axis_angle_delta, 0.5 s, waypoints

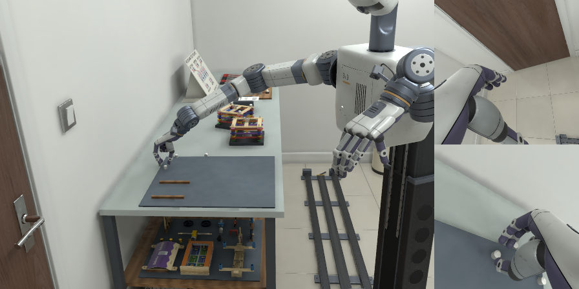R 639 -560 43, 5 -2 -100, 81 -59 5, 22, tips 15 28 125, 24 65 125, 7 66 126, -10 40 66, -21 39 59. L 374 388 368, 0 0 -100, -100 0 0, 96, tips 15 12 123, 21 -106 124, 4 -106 125, -13 -107 122, -28 -104 102. Base. Camera 898 1110 761, -26 -89 -37, -95 30 -6

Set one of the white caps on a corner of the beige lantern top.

right position: 0.0 0.0 -2.0; thumb: 0.0 0.0 0.0; index: 0.0 0.0 0.0; middle: 0.0 0.0 0.0; ring: 0.0 0.0 0.0; little: 0.0 0.0 0.0
base: 0.0 0.0 0.0
